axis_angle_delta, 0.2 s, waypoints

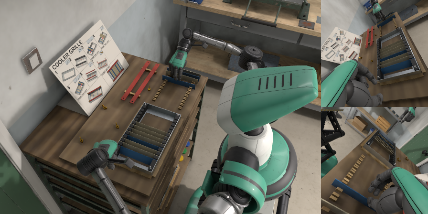R 463 -374 75, 0 11 -99, 0 99 11, 8, tips 15 36 124, 24 58 125, 6 59 125, -10 41 66, -22 40 59. L 471 257 200, 0 -6 -100, -33 94 -6, 12, tips 15 -28 124, 15 -66 126, 7 -44 74, -10 -40 66, -21 -39 60. Base. Camera 121 662 1080, 26 -60 -75, -91 -40 1

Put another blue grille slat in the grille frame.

right position: 0.0 -0.2 0.0; rotation: -0.94 -0.35 0.00 0.6; gripper: 0.7; thumb: 0.0 0.0 0.0; index: 0.0 0.0 0.0; ring: 0.0 0.0 0.0; little: 0.0 0.0 0.0
left position: 0.0 0.0 0.0; gripper: 1.2; thumb: 0.0 0.0 0.0; index: 0.0 0.0 0.0; middle: 0.0 0.0 0.0; ring: 0.0 0.0 0.0; little: 0.0 0.0 0.0
base: 0.0 0.0 0.0
